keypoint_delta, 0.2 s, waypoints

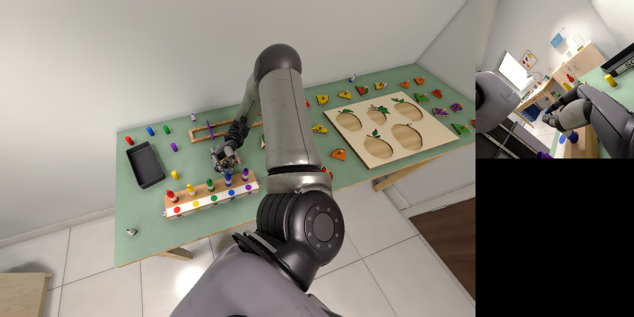R -32 464 241, 27 -6 -96, -96 4 -28, 0, tips 12 28 104, 14 46 106, 6 37 59, -8 34 52. Base. Head -48 58. Camera 579, 0 85 52, 100 0 0

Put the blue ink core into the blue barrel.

R500506500501501500501501500t500503500i500497499m500500500r500500500 B500500500 E500500
